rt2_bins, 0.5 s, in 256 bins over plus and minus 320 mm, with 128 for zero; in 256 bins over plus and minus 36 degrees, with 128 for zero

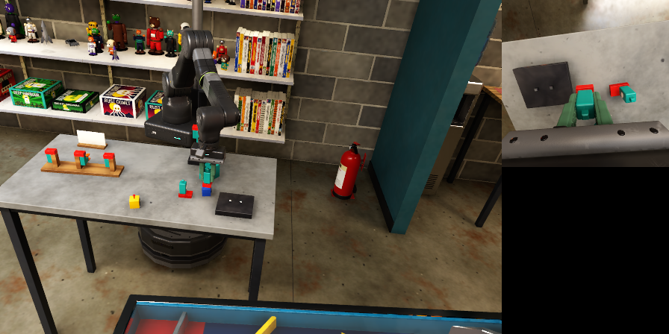R 601 404 124, 0 -1 -100, 20 -98 1, 23. Base. Camera 1576 818 852, -81 -22 -54, -31 95 8

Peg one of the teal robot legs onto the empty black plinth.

0 118 157 115 129 128 133 255 128 128 128
